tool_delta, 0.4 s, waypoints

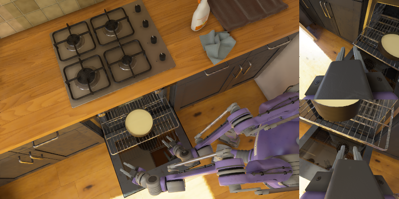R 20 1422 235, -47 71 53, 75 0 66, 27. L -213 1246 58, -71 60 37, 46 0 89, 27. Camera 1960, -6 94 34, 100 6 0

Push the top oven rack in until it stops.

R505505521500500500500 L503484492500500500500
